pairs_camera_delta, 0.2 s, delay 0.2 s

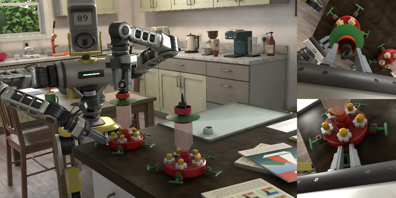R -174 155 1405, 84 49 23, 14 21 -97, 15. L -97 -43 1371, 3 98 22, 85 8 -51, 42. Base. Camera 486, -5 -97 -22

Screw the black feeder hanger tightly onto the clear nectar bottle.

R: position x=+0 y=+0 z=+0 grip=-14 | L: position x=+0 y=+0 z=+0 rotation rx=-0.7 ry=-33.8 rz=-7.3
